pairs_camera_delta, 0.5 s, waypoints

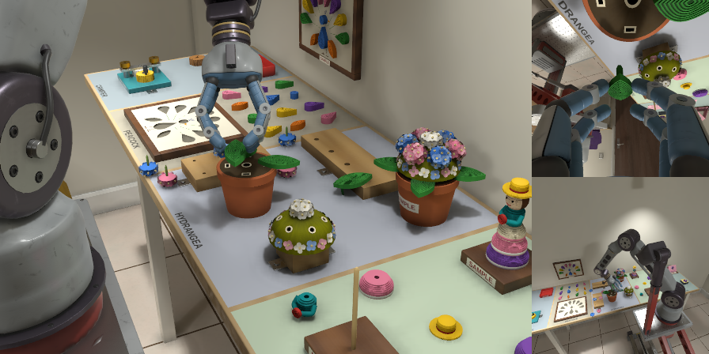R -47 -54 976, 4 99 -15, 100 -4 1, 26, tips 19 -21 147, 18 21 147, -18 20 146, -18 -21 146. Base. Camera 585, -4 -87 -48

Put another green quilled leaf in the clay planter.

position x=+11 y=+10 z=+34 rotation rx=-0.8 ry=+1.4 rz=+0.5 grip=-3 thumb thumb_x=+0 thumb_y=+1 thumb_z=+0 index index_x=+0 index_y=-2 index_z=-1 middle middle_x=+0 middle_y=+0 middle_z=+0 ring ring_x=+0 ring_y=+0 ring_z=+0 | base forward=+0 left=+0 turn_left=+0.0
